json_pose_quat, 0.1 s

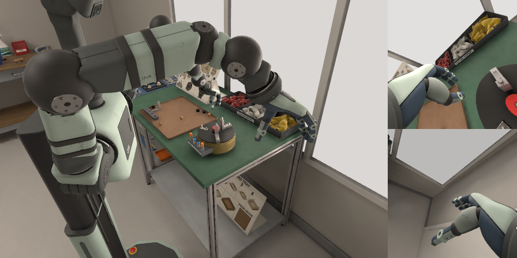R 525 -250 458, 0 0 -100, 100 0 0, 81, tips 13 -10 103, 18 89 104, 3 89 105, -11 90 102. L 468 444 174, 0 0 -100, -69 -72 0, 26, tips 13 -20 104, 20 -59 105, 5 -59 105, -8 -34 55. Base. Camera 336 -666 762, 1 84 -54, 100 -6 -7
{"right": {"position": [0.525, -0.250, 0.458], "rotation": [0.001, -0.707, -0.707, 0.001], "gripper": 0.081, "thumb": [0.013, -0.010, 0.103], "index": [0.018, 0.089, 0.104], "middle": [0.003, 0.089, 0.105], "ring": [-0.011, 0.090, 0.102]}, "left": {"position": [0.468, 0.444, 0.174], "rotation": [0.001, 0.928, -0.372, 0.002], "gripper": 0.026, "thumb": [0.013, -0.020, 0.104], "index": [0.020, -0.059, 0.105], "middle": [0.005, -0.059, 0.105], "ring": [-0.008, -0.034, 0.055]}, "base": [0.000, 0.000, 0.000]}

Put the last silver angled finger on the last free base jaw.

{"right": {"position": [0.528, -0.253, 0.456], "rotation": [0.002, -0.707, -0.707, 0.001]}, "left": {"position": [0.470, 0.442, 0.174], "rotation": [0.000, 0.928, -0.372, 0.001], "thumb": [0.013, -0.019, 0.104]}, "base": [-0.013, 0.010, 0.019]}
